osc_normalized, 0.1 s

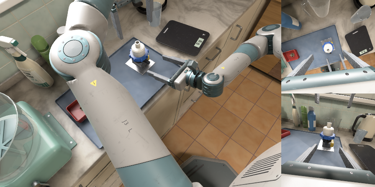R 616 -52 1005, 92 24 -31, 25 -97 0, 97. L 711 -18 1175, -1 0 -100, 4 -100 0, 128. Base. Camera 217 255 1650, 44 -22 -87, -57 -82 -8

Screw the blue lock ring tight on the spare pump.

[-0.026, -0.007, 0.006, 0.000, 0.000, 0.000, -0.51, 0.000, 0.000, 0.000, 0.000, 0.000, 0.000, -1.00, 0.000, 0.000, 0.000]
